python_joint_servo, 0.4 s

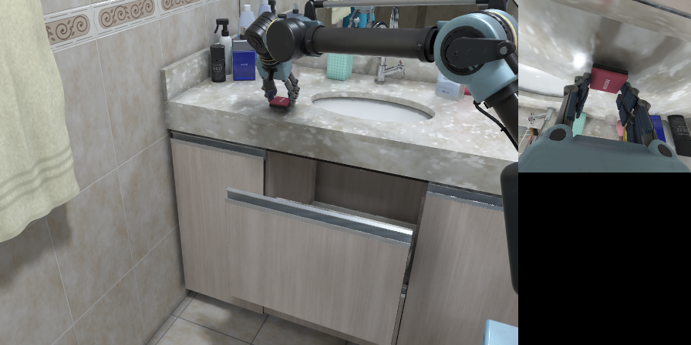R joints -67 46 98 -32 77 71, 746 830 884, 55 1 -83, 0 100 1, 57. Camera -512 331 1368, 80 36 -48, 42 -91 0
arm.servo_j([-1.174, 0.810, 1.710, -0.557, 1.345, 1.237])
arm.gripper.move(0.057)

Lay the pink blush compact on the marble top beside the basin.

arm.servo_j([-1.173, 0.814, 1.728, -0.557, 1.345, 1.237])
arm.gripper.move(0.049)
